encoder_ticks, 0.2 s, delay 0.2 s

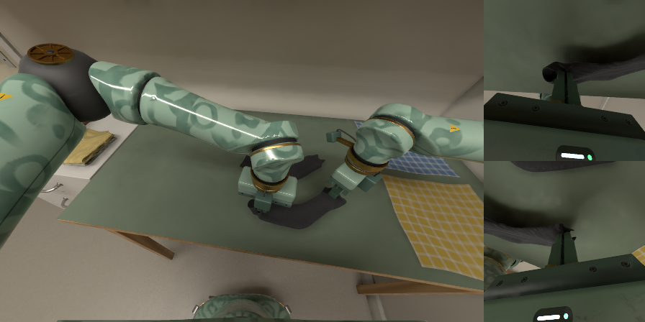R joints 110 62 -104 129 -122 98 0, 409 -252 864, -1 1 -100, 60 -80 -1, 2. L joints 113 2 -104 109 -109 87 -118, 367 -53 866, -2 -1 -100, -29 -96 2, 2. Torso joints 224. Base. Head 0 50. Camera 194 0 1253, 64 0 -77, 0 -100 0
3297,2755,867,3519,661,3166,2044,2,3336,2075,868,3287,803,3041,706,2,224,0,0,2048,2048,2618

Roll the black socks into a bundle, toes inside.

3311,2715,885,3426,687,3182,2006,0,3358,2084,863,3194,844,3051,566,0,224,0,0,2048,2048,2618
